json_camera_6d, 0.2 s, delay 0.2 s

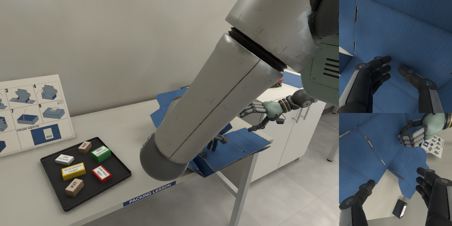R 348 35 926, -85 41 35, -53 -70 -48, 94, tips 0 -57 145, 23 55 147, 0 55 147, -23 55 147. L 157 156 876, 21 67 71, -59 67 -45, 15, tips 0 15 141, 23 -18 146, 0 -18 146, -23 -18 146. Base. Camera 577, 2 -88 -48
{"right": {"position": [0.348, 0.035, 0.926], "rotation": [-0.050, 0.589, -0.807, -0.532, -0.699, -0.478], "gripper": 0.094, "thumb": [0.000, -0.057, 0.145], "index": [0.023, 0.055, 0.147], "middle": [0.000, 0.055, 0.147], "ring": [-0.023, 0.055, 0.147]}, "left": {"position": [0.157, 0.156, 0.876], "rotation": [0.778, 0.322, -0.540, -0.591, 0.667, -0.454], "gripper": 0.015, "thumb": [0.000, 0.015, 0.141], "index": [0.023, -0.018, 0.146], "middle": [0.000, -0.018, 0.146], "ring": [-0.023, -0.018, 0.146]}, "base": [0.000, 0.000, 0.000]}

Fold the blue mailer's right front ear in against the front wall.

{"right": {"position": [0.412, 0.088, 0.897], "rotation": [-0.427, 0.453, -0.783, -0.594, -0.793, -0.134], "gripper": 0.094, "thumb": [0.000, -0.056, 0.145], "index": [0.023, 0.055, 0.147], "middle": [0.000, 0.055, 0.147], "ring": [-0.023, 0.055, 0.147]}, "left": {"position": [0.156, 0.172, 0.878], "rotation": [0.777, 0.316, -0.544, -0.591, 0.664, -0.459], "gripper": 0.051, "thumb": [0.000, 0.050, 0.148], "index": [0.023, -0.018, 0.147], "middle": [0.000, -0.019, 0.147], "ring": [-0.023, -0.019, 0.147]}, "base": [0.000, 0.000, 0.000]}
